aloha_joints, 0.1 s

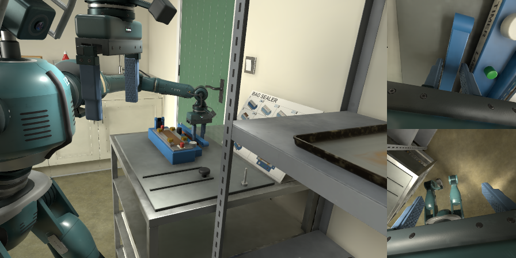R joints 152 36 -120 97 -42 96 -129, 379 -173 383, 0 0 -100, 0 -100 0, 110. L joints 50 85 -56 76 -92 83 -63, 379 612 53, 0 1 -100, -80 -61 0, 33. Torso joints 361. Base. Camera 577 -549 481, -18 93 -31, 98 21 5
[0.867, 1.485, -0.977, 1.322, -1.610, 1.454, -1.098, 0.30, 2.651, 0.620, -2.097, 1.700, -0.733, 1.684, -2.250, 1.00, 0.361, 0.000, 0.000, 0.000]

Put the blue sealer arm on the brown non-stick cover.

[0.867, 1.486, -0.976, 1.322, -1.610, 1.454, -1.098, 0.00, 2.651, 0.620, -2.097, 1.700, -0.733, 1.684, -2.250, 1.00, 0.361, 0.000, 0.000, 0.000]
